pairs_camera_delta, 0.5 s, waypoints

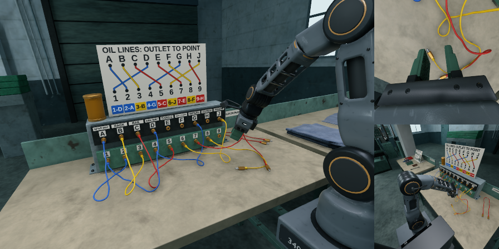R 203 40 796, -29 76 58, 33 -49 81, 31. Base. Camera 452, -5 -95 -30

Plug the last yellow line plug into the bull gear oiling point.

position x=+52 y=+91 z=+10 rotation rx=-12.2 ry=-16.8 rz=-3.0 | base forward=+0 left=+0 turn_left=+0.0
